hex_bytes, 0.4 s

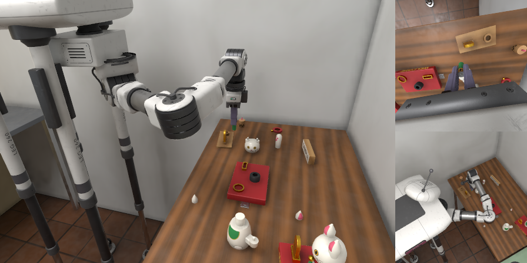R 117 408 847, 1 100 0, 21 -1 98, 12. Base. Camera 531, -2 47 88, 100 4 0

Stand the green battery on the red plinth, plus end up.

5FC31A803800800800FFF800800800
